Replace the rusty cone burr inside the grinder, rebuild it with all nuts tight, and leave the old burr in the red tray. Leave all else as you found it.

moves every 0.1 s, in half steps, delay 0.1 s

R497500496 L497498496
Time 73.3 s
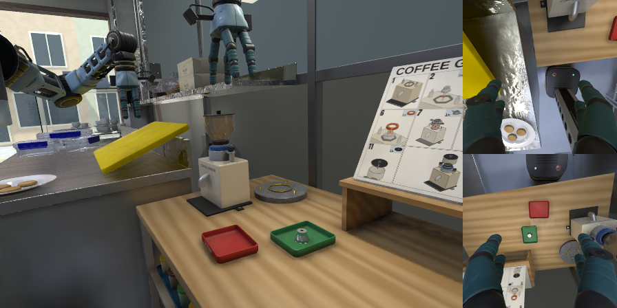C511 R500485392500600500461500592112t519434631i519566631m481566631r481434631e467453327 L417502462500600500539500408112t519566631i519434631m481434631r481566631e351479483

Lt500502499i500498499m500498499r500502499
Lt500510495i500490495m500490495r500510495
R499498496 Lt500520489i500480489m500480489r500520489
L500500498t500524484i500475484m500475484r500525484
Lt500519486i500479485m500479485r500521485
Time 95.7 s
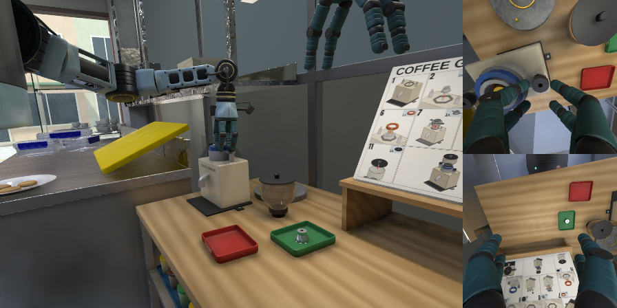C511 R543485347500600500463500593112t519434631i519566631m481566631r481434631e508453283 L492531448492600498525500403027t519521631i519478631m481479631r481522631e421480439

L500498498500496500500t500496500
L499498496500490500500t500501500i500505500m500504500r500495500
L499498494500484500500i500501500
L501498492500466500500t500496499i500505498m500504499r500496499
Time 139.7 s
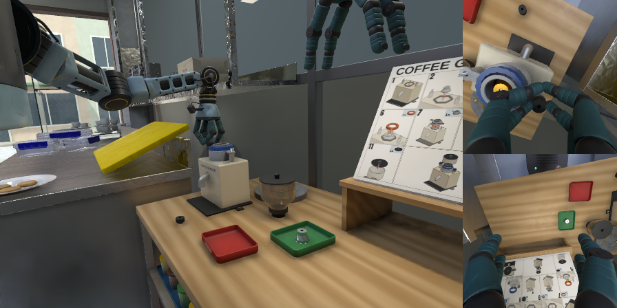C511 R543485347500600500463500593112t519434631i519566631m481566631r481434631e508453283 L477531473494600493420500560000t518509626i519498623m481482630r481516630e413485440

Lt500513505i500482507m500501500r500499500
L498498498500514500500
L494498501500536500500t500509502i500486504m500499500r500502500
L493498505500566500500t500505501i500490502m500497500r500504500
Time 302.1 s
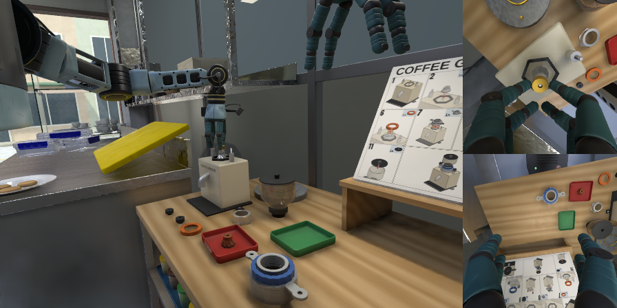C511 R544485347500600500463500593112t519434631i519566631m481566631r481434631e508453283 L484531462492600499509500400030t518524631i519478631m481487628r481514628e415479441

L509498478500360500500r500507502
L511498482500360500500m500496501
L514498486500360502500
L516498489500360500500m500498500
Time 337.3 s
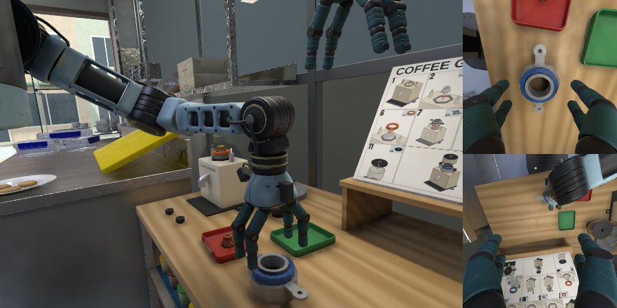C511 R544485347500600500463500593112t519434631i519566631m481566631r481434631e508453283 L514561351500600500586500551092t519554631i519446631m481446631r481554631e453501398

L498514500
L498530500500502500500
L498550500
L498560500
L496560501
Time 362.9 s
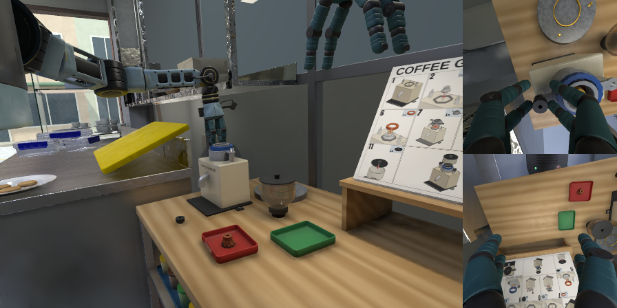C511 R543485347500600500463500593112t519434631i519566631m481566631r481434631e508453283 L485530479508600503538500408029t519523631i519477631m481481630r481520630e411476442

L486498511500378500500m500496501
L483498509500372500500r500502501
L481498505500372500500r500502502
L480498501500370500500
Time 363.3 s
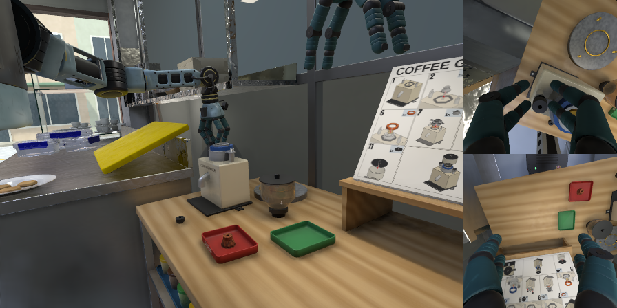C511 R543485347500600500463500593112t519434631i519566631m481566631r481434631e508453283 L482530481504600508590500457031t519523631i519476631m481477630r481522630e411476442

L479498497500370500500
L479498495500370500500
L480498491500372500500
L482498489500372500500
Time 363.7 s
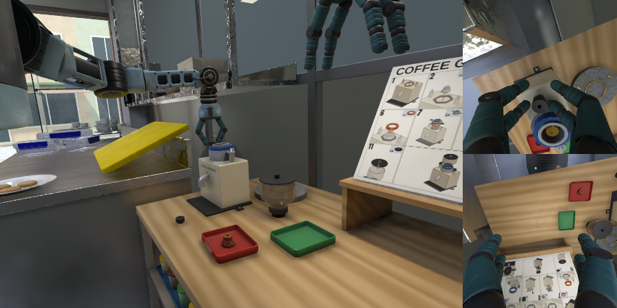C511 R543485347500600500463500593112t519434631i519566631m481566631r481434631e508453283 L478530481497600508591499543031t519523631i519476631m481477631r481524631e411477442

L485498484500370500500
L487498482500370500500
L490498479498370500500e508498499
L492498479498372500500
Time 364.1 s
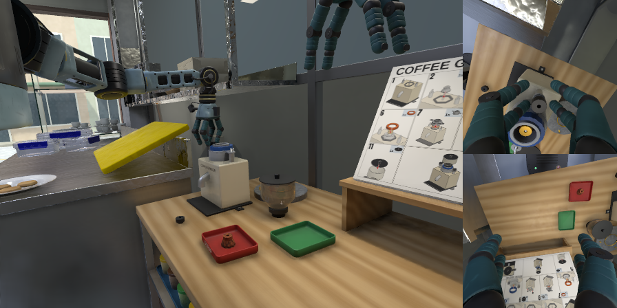C511 R543485347500600500463500593112t519434631i519566631m481566631r481434631e508453283 L476530479493600504543499590031t519523631i519476631m481477631r481524631e411477442

L496496478498370500500
L500496478500370500500
L505498479500370500500
L505498481500378500500
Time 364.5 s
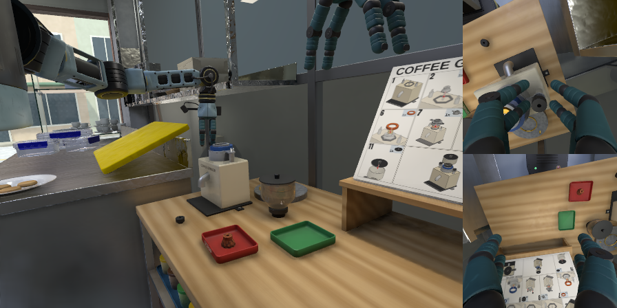C511 R543485347500600500463500593112t519434631i519566631m481566631r481434631e508453283 L476530476493600498466500594031t519523631i519476631m481477631r481524631e411478442

L504498487498414500500
L501498492
hold
L499498496
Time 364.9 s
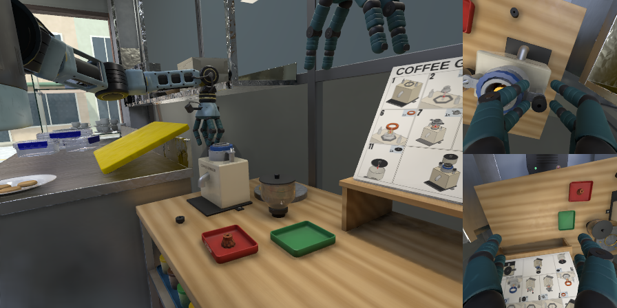C511 R543485347500600500463500593112t519434631i519566631m481566631r481434631e508453283 L477530474494600494427500568031t519523631i519476631m481477631r481524631e412478442

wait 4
L497498496
hold
hold
hold
Lt500495500i500505500m500504501r500494500
L497496496500504500500
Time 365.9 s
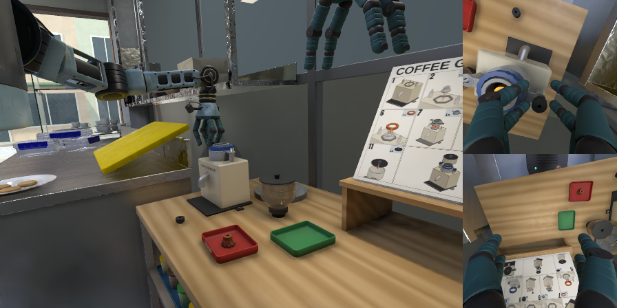C511 R543485347500600500463500593112t519434631i519566631m481566631r481434631e508453283 L477530474494600494427500568031t519523631i519476631m481477631r481523631e411478442

L497496496500510500500t500495500i500505500m500504500
L496498499502516500500t500499500i500501500m500502500r500498500
L496498501502534500500t500496498i500506498m500508497r500492497
L492498503500554500500t500491496i500514494m500516494r500484493
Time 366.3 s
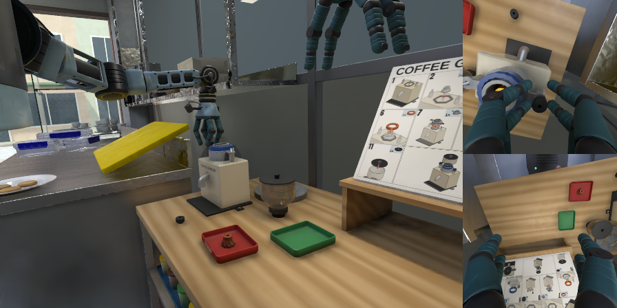C511 R543485347500600500463500593112t519434631i519566631m481566631r481434631e508453283 L477530474494600494432500573021t519518631i519481631m481480631r481520632e411478442

L493498509500588500500t500486494i500522490m500524490r500476489
L492498513500616500500m500523490
L495496517502634500500t500494498i500511495
L499496518502640500500t500509504i500487506m500501500r500499500
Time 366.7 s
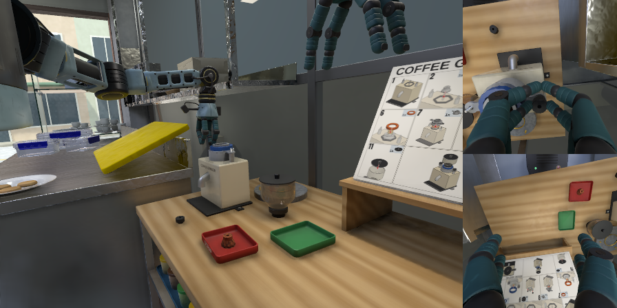C511 R543485347500600500463500593112t519434631i519566631m481566631r481434631e508453283 L475530476492600498480500598000t519508627i519496625m481482631r481517630e411477442

L503496518502642500500m500501501r500499501
L509496515502642500500m500502501
L512498512502644500500
L514500510502644500500t500501501m500504500
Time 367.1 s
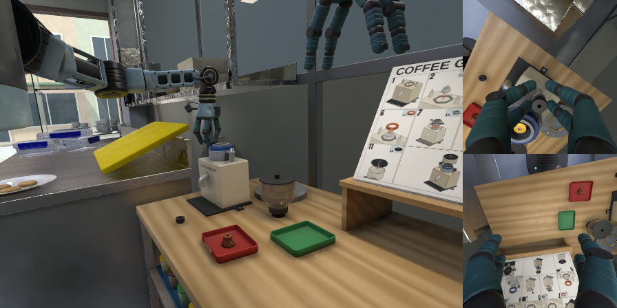C511 R543485347500600500463500593112t519434631i519566631m481566631r481434631e508453283 L477530480494600505561500579015t519516630i519485630m481481632r481519632e411476442

L515500508502642500500m500504499r500497499
L519498503502642500500m500505499r500496499
L520498499502642500500
L519498495502642500500m500505498
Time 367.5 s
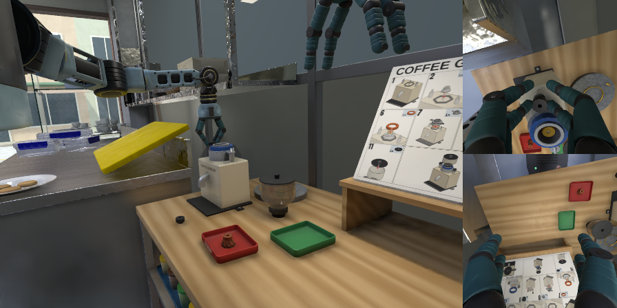C511 R543485347500600500463500593112t519434631i519566631m481566631r481434631e508453283 L480530481501600508600500494017t519517631i519483631m481481632r481519632e411476442

L516498489500642500500r500495499
L516498485500642500500
L513498482500642500500m500506498r500494498
L509498480502636500500
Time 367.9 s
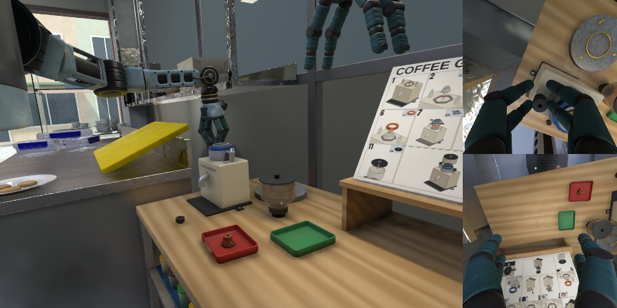C511 R543485347500600500463500593112t519434631i519566631m481566631r481434631e508453283 L483530480506600506568500427017t519517631i519483631m481482632r481519632e411476442

L506498485502596500500
Lr500494498
L499498496m500507498
Lr500493498
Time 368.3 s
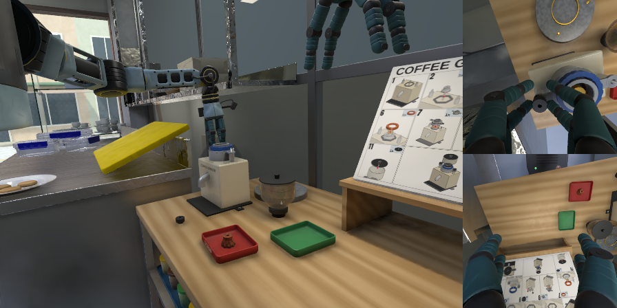C511 R543485347500600500463500593112t519434631i519566631m481566631r481434631e508453283 L484530478508600503523501403017t519517631i519483631m481482632r481518632e411476442

Lm500507497
L498498498500496500500t500506500i500494501m500501498r500499498
L498498500500478500500i500493501m500499498r500501498
L497498505500450500500i500494500m500499498r500501498
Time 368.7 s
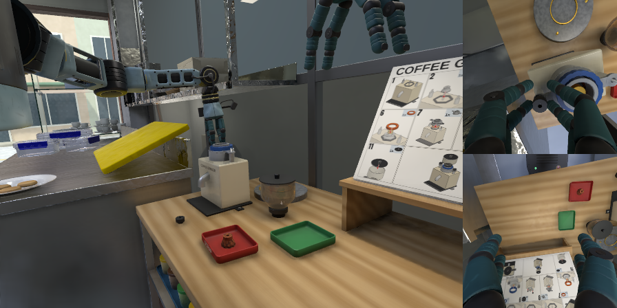C511 R543485347500600500463500593112t519434631i519566631m481566631r481434631e508453283 L484530478508600503529500404027t519522631i519479632m481481630r481520631e411476442

L491498508500414498500m500498499r500501499
L487498510500382498500t500501500m500497500r500502499
L484498511500364500500m500496501r500502500
L481498509500356500500r500503501
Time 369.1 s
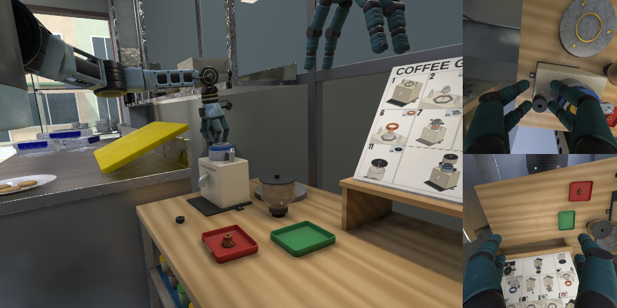C511 R543485347500600500463500593112t519434631i519566631m481566631r481434631e508453283 L483530480506600506578500437030t519523631i519477631m481479630r481521630e411476442

L479498506500356500500m500498501
L478498500500356500500
L477498496500356500500
L478498491500354500500
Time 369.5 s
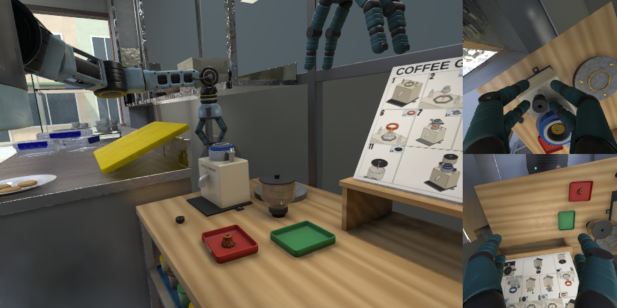C511 R543485347500600500463500593112t519434631i519566631m481566631r481434631e508453283 L479530481498600508595499530030t519523631i519477631m481476631r481523631e411477442

L480498487500354500500
L483498483500354500500
L486498478500356502500e510498498
L490498477500356502500
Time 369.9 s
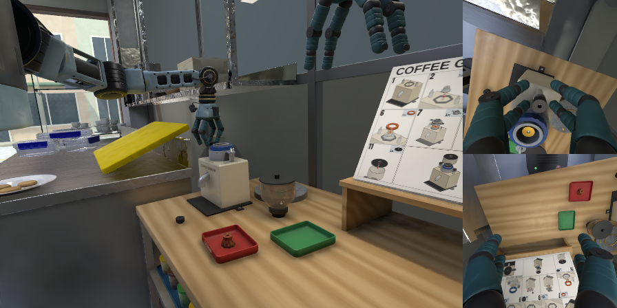C511 R543485347500600500463500593112t519434631i519566631m481566631r481434631e508453283 L476530479493600504547499588030t519523631i519477631m481476631r481523631e411477442

L494498477498356500500
L500498476500354498500
L504498477500354500500
L507498479498362500500
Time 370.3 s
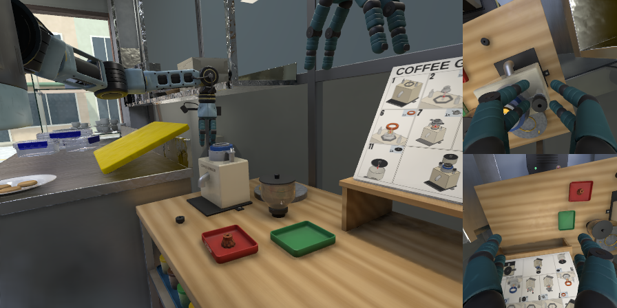C511 R543485347500600500463500593112t519434631i519566631m481566631r481434631e508453283 L476530475493600498462499592030t519523631i519477631m481477631r481523631e411478442

L506498485498404500500
L502498489
L499498494500484500500
hold
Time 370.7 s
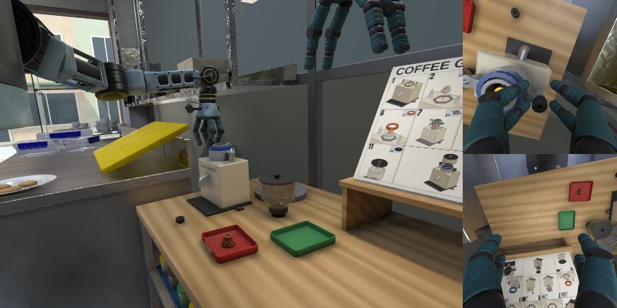C511 R544485347500600500463500593112t519434631i519566631m481566631r481434631e508453283 L477530474494600494427500568030t519523631i519477631m481477631r481523631e412478442

hold
hold
L498498498500504500500t500494500i500505500m500504500r500496500
L498496498500506500500
L498496500500510500500t500494500m500504500r500496500
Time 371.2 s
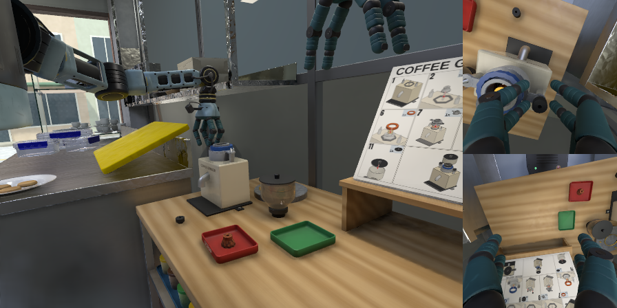C511 R543485347500600500463500593112t519434631i519566631m481566631r481434631e508453283 L477530474494600494428500569024t519519631i519480631m481479631r481521631e411478442

L498498500500516500500i500504500m500504500r500496500
L496498501502534500500t500497499i500505499m500505499r500495499
L492498503502556500500t500492496i500513495m500514495r500487495
L491498510502588500500t500501500i500501500m500503500r500497500
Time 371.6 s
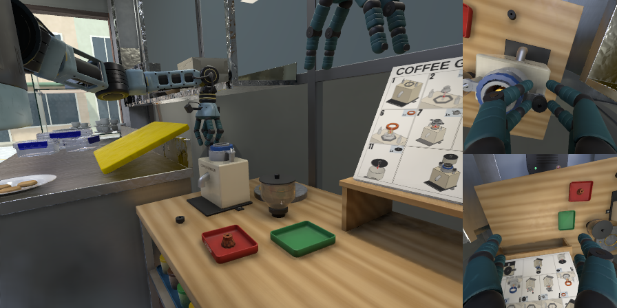C511 R543485347500600500463500593112t519434631i519566631m481566631r481434631e508453283 L476530474493600495442500581013t519515630i519486630m481481631r481519631e411478442

L492498513500614500500t500502501i500498501m500503500
L495496517500632500500m500503500r500498501
L497498519500640500500m500504500r500497501
L503498518502642500500r500497500
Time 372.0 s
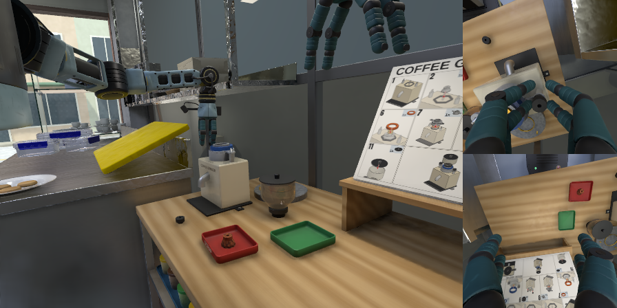C511 R543485347500600500463500593112t519434631i519566631m481566631r481434631e508453283 L476530477492600500501500600015t519516631i519485631m481481632r481519632e411477442

L507498515502642500500m500505499r500497499
L510498513502642500500m500506499r500496499
L514498510502642502500m500506498
L515498508502642500500m500506498
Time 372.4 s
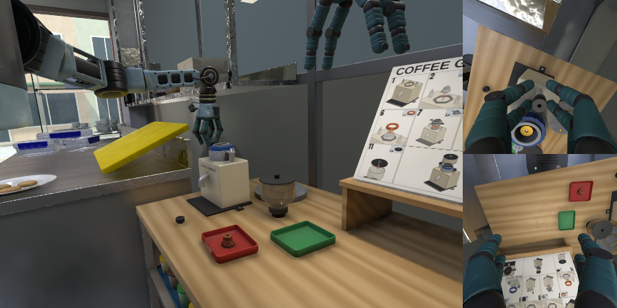C511 R543485347500600500463500593112t519434631i519566631m481566631r481434631e508453283 L477530480495600506577500564016t519516631i519484631m481481632r481518632e411476442

L519498503502642500500m500506498r500495498
L518498499500642500500m500506498
L519498495500642500500m500507498
L519498491500642500500r500494498
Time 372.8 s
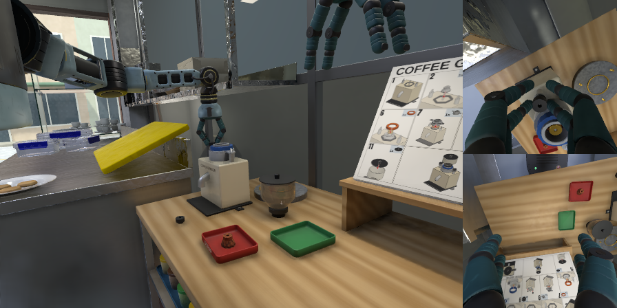C511 R543485347500600500463500593112t519434631i519566631m481566631r481434631e508453283 L481530481502600508596500473016t519516631i519484631m481482632r481519632e411476442

L516498487502642500500
L513498482502642498500
L509498480500634498500m500507497r500493497
L506498485500594500500
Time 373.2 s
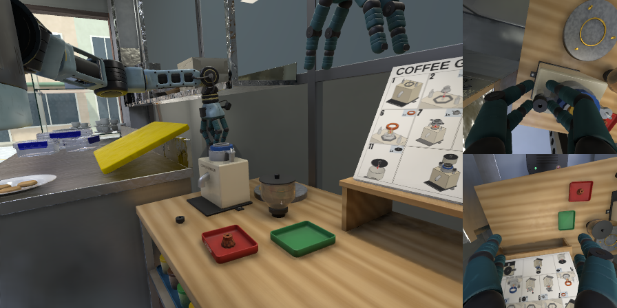C511 R543485347500600500463500593112t519434631i519566631m481566631r481434631e508453283 L484530479508600504543500410016t519516631i519484631m481482632r481519632e411476442

L503498491500548500500r500492497
Lm500508497
hold
Lr500491498
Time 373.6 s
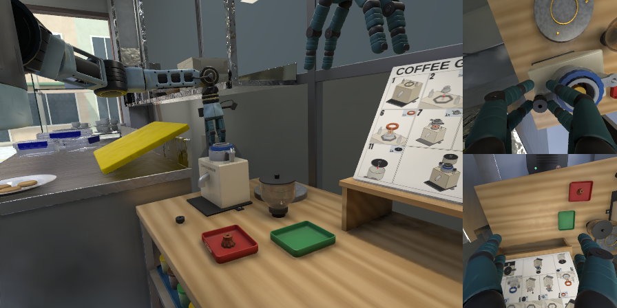C511 R543485347500600500463500593112t519434631i519566631m481566631r481434631e508453283 L484530478508600502523500403016t519516631i519484631m481482631r481519631e411476442

L498496498500496500500t500507500i500493500m500501498r500497498
L498496500500476500500m500500498r500499498
L497498505500450500500m500499498
L491498510500414500500m500498499r500500499
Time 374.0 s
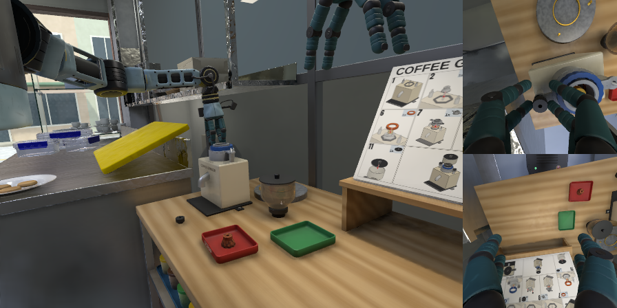C511 R544485347500600500463500593112t519434631i519566631m481566631r481434631e508453283 L484530479508600503541500409029t519523631i519478631m481481630r481519630e411476442

L487498510500384500500m500498500
L484498511500364500500i500499500m500497501r500501500
L481498509502358500500m500497501r500501500
L479498506500356500500m500497501r500502500
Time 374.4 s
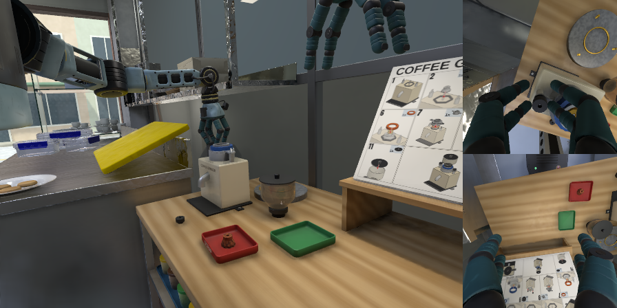C511 R543485347500600500463500593112t519434631i519566631m481566631r481434631e508453283 L482530481504600507590500456030t519523631i519477631m481479630r481520630e411476442

L478498500500356500500m500498501r500503501
L477498494500356500500
L478498489500356502500
L480498487500356500500
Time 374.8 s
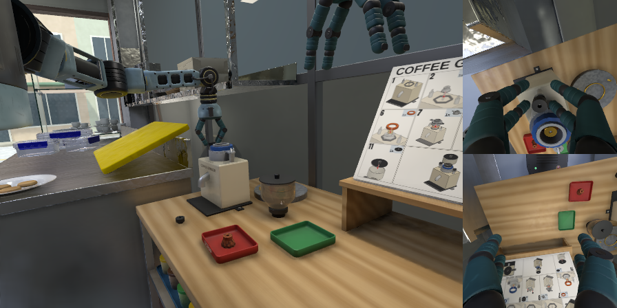C511 R543485347500600500463500593112t519434631i519566631m481566631r481434631e508453283 L478530481497600508591500541031t519523631i519476631m481476631r481523631e411477442

L483498483500354500500
L485498480500354500500
L490498477500356500500e508500499
L494498477500356500500
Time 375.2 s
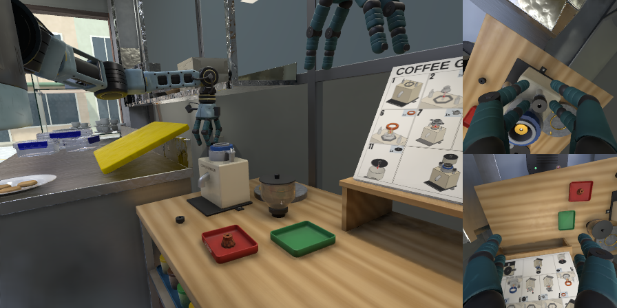C511 R543485347500600500463500593112t519434631i519566631m481566631r481434631e508453283 L476530478492600502516499599031t519523631i519476631m481476631r481523631e411477442

L498498476498356500500
L504498477498356500500
L507498479498364500500
L506498485500404500500
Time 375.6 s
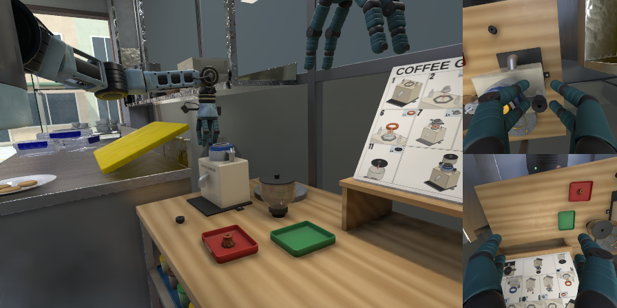C511 R543485347500600500463500593112t519434631i519566631m481566631r481434631e508453283 L476530475493600496444500583031t519523631i519476631m481477631r481523631e412478442

L502498489500450500500
hold
hold
hold
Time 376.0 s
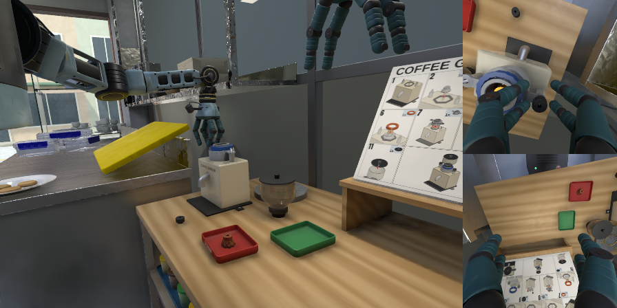C511 R543485347500600500463500593112t519434631i519566631m481566631r481434631e508453283 L477530474494600494427500569031t519523631i519476631m481477631r481523631e411478442

L498498498500502500500t500495500i500505500m500505500r500495500
L498498498500506500500
L498498498500510500500t500495500m500505500
L496498499500516500500t500499500i500501500m500501500r500499500
L494498501500534500500t500496499i500506498m500507498r500493498
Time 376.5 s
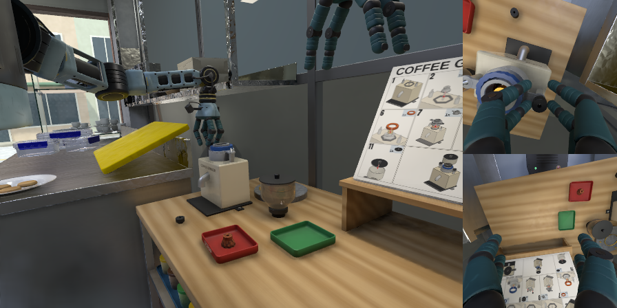C511 R543485347500600500463500593112t519434631i519566631m481566631r481434631e508453283 L477530474494600494431500572021t519518631i519481631m481480631r481520631e412478442

L493498505500556500500t500491496i500514494m500516494r500485494
L493498509500588500500t500486494i500522491m500524490r500477490
L494498513502614500500i500518492m500524490r500478490
L495496517502632500500i500511495m500523490
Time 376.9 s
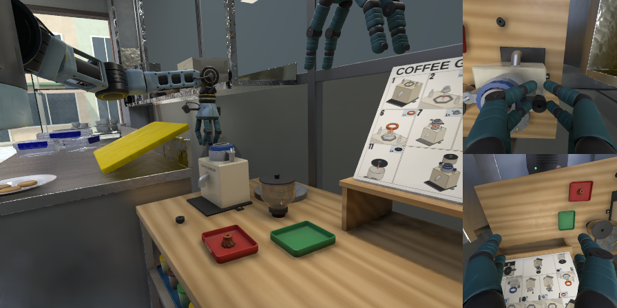C511 R543485347500600500463500593112t519434631i519566631m481566631r481434631e508453283 L476530476492600497471500596000t519508627i519496625m481482631r481517630e412478442

L499496518502640500500t500509504i500487506m500502500r500500501
L503496518500642500500
L507498517500642500500r500499501
L511498514502640500500m500504500
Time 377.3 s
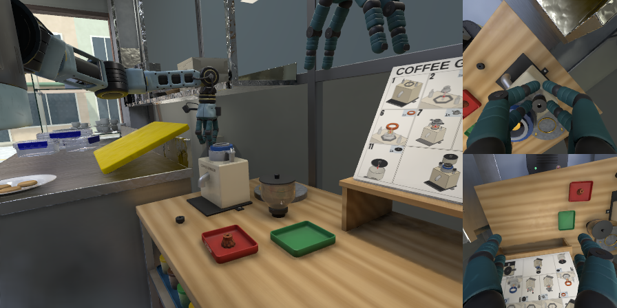C511 R543485347500600500463500593112t519434631i519566631m481566631r481434631e508453283 L476530479493600504553500585014t519516630i519486630m481481631r481519631e412477442

L514498512502640500500r500497500
L515498508502640500500
L517498503502642500500m500505499
L518498499500642500500m500505499r500497499
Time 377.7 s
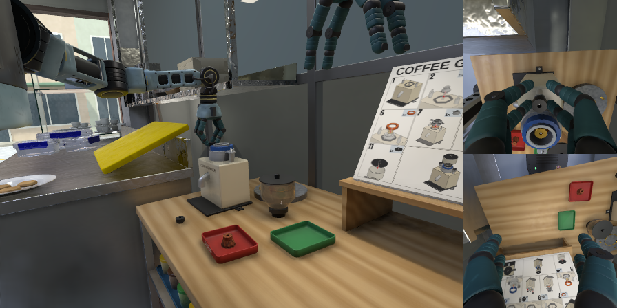C511 R543485347500600500463500593112t519434631i519566631m481566631r481434631e508453283 L479530481498600508596500527017t519517631i519483631m481481632r481519632e411476442

L519498495500642500500m500506498r500496499
L518498489500640500500
L516498485502640498500r500495499
L513498482502640498500r500494498
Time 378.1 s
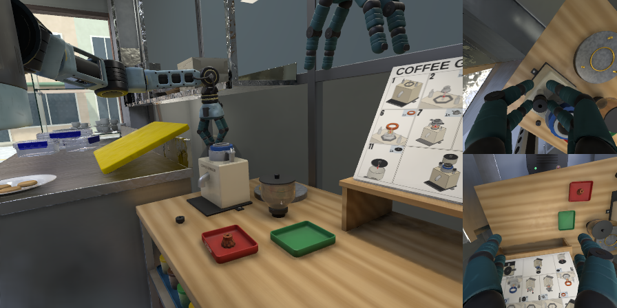C511 R543485347500600500463500593112t519434631i519566631m481566631r481434631e508453283 L483530481504600507583500445017t519517631i519483631m481482632r481519632e411476442

L509498480500634500500m500506498
L506498485500594500500
L503498491500548500500r500493498
L499498496
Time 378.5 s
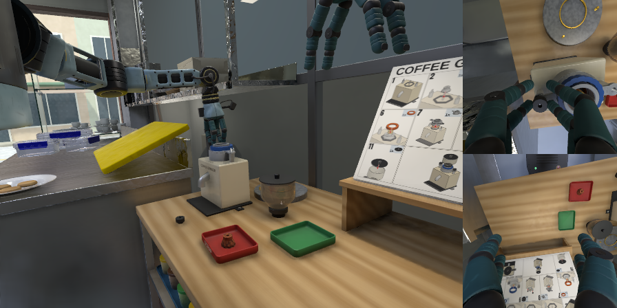C511 R543485347500600500463500593112t519434631i519566631m481566631r481434631e508453283 L485530478508600502526500403017t519517631i519483631m481482632r481519632e411476442

Lm500507498
Lr500492498
L498498498500496500500t500506500i500494500m500500498r500498498
L498498500500478500500i500493500m500499498r500500498
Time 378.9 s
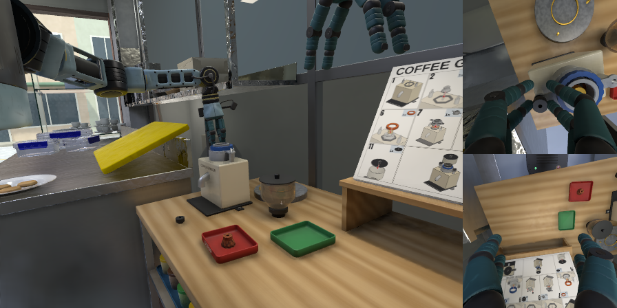C511 R543485347500600500463500593112t519434631i519566631m481566631r481434631e508453283 L485530478508600502525500403019t519518631i519482631m481482631r481519632e411476442

L495498505500452500500t500506500m500498498r500501497
L491498510500414500500m500498499
L487498510500382500500m500497500r500501499
L484498511500364500500m500496501r500501500
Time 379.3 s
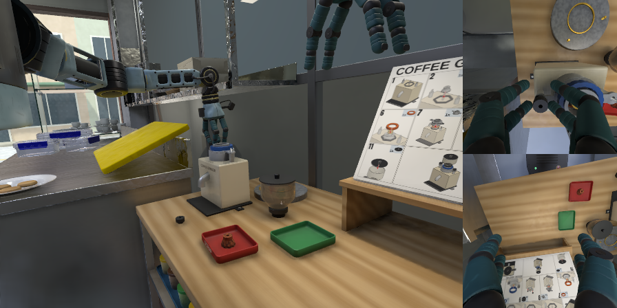C511 R543485347500600500463500593112t519434631i519566631m481566631r481434631e508453283 L483530480506600505564500423031t519524631i519477631m481480630r481521629e411476442

L481498509502358500500r500501500
L478498504500358500500r500502501
L478498500500356500500
L479498493500356500500
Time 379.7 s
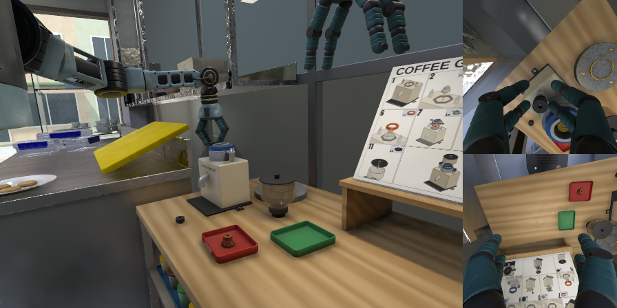C511 R543485347500600500463500593112t519434631i519566631m481566631r481434631e508453283 L479530482500600508600500510031t519524631i519476631m481477631r481523630e411477442

L478498491500356500500r500501501
L482498487500356500500
L483498483500356500500
L487498480500356502500e510498498
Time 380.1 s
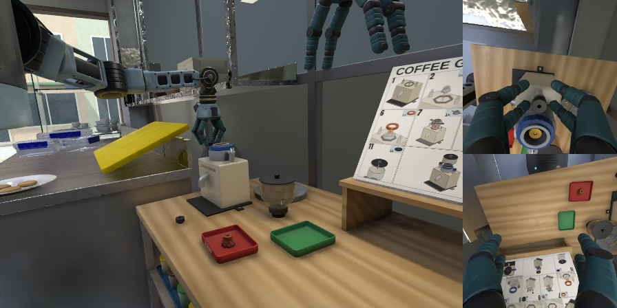C511 R543485347500600500463500593112t519434631i519566631m481566631r481434631e508453283 L476530480494600505556499583031t519524631i519476631m481477631r481524631e411477442

L490498477500356502500
L494496477500356500500
L498498476500356500500
L502498477498356500500
